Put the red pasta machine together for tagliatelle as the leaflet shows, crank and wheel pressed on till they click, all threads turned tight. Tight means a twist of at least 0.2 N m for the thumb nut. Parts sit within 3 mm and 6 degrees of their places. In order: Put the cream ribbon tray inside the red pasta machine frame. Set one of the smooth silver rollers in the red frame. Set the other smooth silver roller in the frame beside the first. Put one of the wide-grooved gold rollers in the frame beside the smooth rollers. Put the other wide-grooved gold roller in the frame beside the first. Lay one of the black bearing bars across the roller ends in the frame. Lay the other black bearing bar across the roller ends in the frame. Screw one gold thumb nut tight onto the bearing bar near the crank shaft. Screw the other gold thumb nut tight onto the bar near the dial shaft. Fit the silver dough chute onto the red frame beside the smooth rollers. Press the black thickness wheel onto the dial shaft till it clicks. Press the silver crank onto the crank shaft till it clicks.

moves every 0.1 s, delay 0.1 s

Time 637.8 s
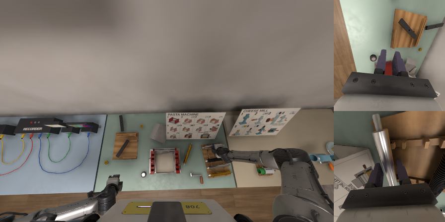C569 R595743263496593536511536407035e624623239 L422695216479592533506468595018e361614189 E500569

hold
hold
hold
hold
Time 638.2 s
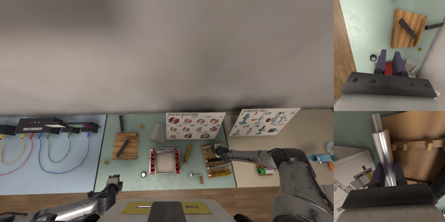C569 R595743263497593535511536407025e624623239 L422695216479592532506468595018e361614189 E500569

hold
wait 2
R500486500
R498472499
R491464499499501500500
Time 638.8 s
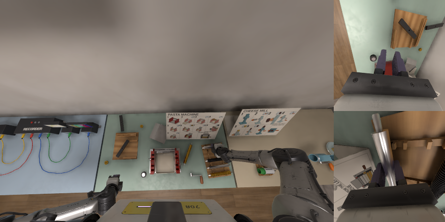C569 R595739263497593535511536407025e627618239 L422695216479592532506468595018e361614189 E500569

R478463497498501500500
R466465495498501500500
R460468494498501500500
R456472493498501500500e496501506
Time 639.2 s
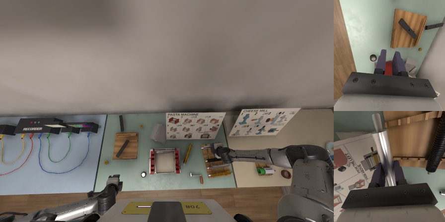C569 R582722261498594533509533406025e630611243 L422695216479592532506468595018e361614189 E500569

R453476493498502501500e491507508
R451480492498502501500
R451483493498501500500
R450485492498501500500
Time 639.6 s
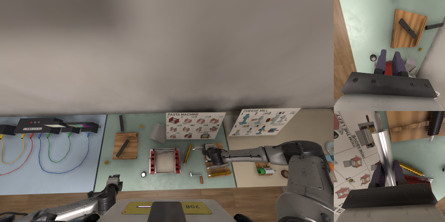C569 R564713258498595530507530405025e624616248 L422695216479592532506468595018e361614189 E500569

R449486492498501500500e471519518
R448488492498501500500e466520519
R448490493498501500500e463522517
R448492492498501500500e460523514
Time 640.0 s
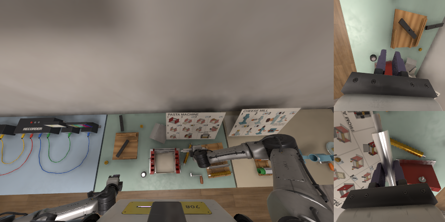C569 R541708255499596527506527404025e610625256 L422695216479592532506468595018e361614189 E500569

R448493492498501500500e458522511
R447495492498502500500e455521509
R448498491497502500500e453521507
R448501492e452520504
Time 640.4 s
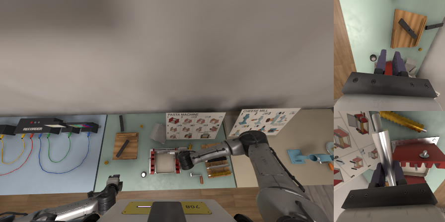C569 R518705252500597524504524403025e590635260 L422696216479592532506468595018e361614189 E500569

R449504492498501500500e452518500
R457507493e459514497
R468509495499501501500e469510496
R484506498e484505497
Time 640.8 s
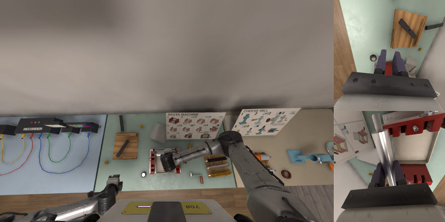C569 R497708249500598521502521402025e572641259 L422695216479592532506468595018e361614189 E500569

R495501499499500500500
hold
hold
hold
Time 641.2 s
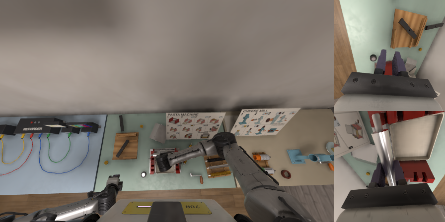C569 R495709248500598520502520402025e571642259 L422696216479592532506468595018e361614189 E500569

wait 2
R501508500501500500500
R501516501
R500516500
R500511501
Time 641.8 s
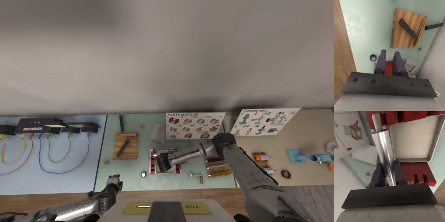C569 R495714248500598521502521402025e570643257 L422696216479592532506468595018e361614189 E500569

R500510500
R500510499
R500511500
R500512501
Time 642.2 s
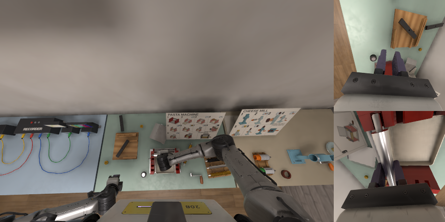C569 R495719248500598521502521402025e569644256 L422696216479592532506468595018e361614189 E500569

R500513500
R500512499
R500507500
R500502500
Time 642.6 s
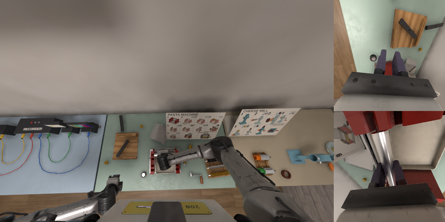C569 R495724248500598521502521402025e568645254 L422696216479592532506468595018e361614189 E500569

hold
hold
R500501500500500501510
R500501500500500501506
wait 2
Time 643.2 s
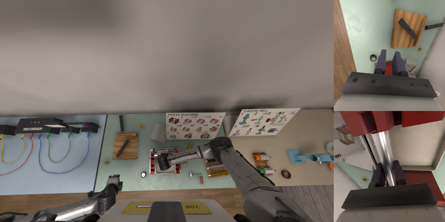C569 R495724248500598521502521402032e568646254 L422696216479592532506468595018e361614189 E500569

hold
hold
hold
hold
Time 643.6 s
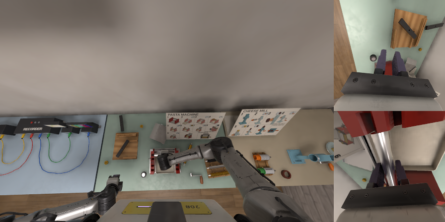C569 R495725248499598521502521402031e568646254 L422696216479592532506468595018e361614189 E500569

hold
hold
hold
R500486497
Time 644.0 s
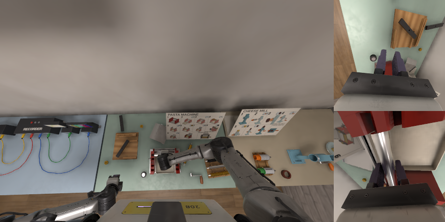C569 R495725248499598521502521402031e568645254 L422696216479592532506468595018e361614189 E500569

R501473494500500499505e506494509
R508468494e511492510
R518469493501500497500e518492507
R533473490501500496500e527491504
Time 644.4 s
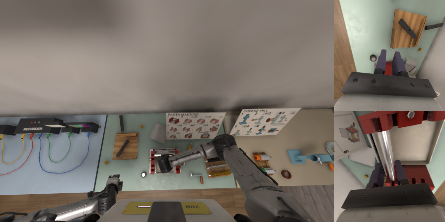C569 R501710245502598522502522402036e573642257 L422695216479592532506468595018e361614189 E500569

R544477488501500495500e535489502
R551482488500500494500e538488499
R553486487500500494500e540488496
R554491486501500494500e540487493
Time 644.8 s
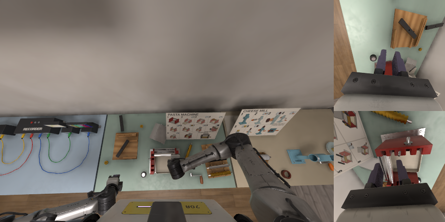C569 R519703240509597522504522402036e590637257 L422696216479592532506468595018e361614189 E500569

R554493487501500494500
R553495487500500494500
R554497487500500494500
R554499486500500494500e536481487
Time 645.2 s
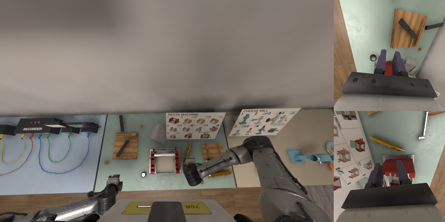C569 R543701234517596523506522403036e608630251 L422696216479592532506468595018e361614189 E500569

R553501486501501494500e538482479
R553503487501501494500e540482468
R554505485500500494500e540481462
R553507487500500494500e535479467
